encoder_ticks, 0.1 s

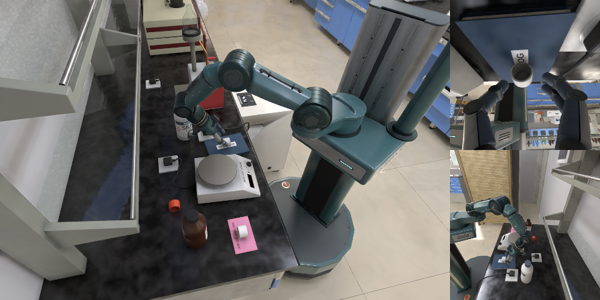R joints 11 44 61 79 -19 72 69, 304 -299 56, -53 23 -82, -39 -92 0, 47, tips 0 -31 122, 10 31 124, -10 31 124. Torso joints 615. Camera 760 265 765, -43 -52 -73, -77 63 1
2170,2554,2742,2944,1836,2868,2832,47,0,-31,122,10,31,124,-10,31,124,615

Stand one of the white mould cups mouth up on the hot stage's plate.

2169,2560,2765,2950,1829,2837,2838,30,0,-23,122,10,23,123,-10,23,123,615
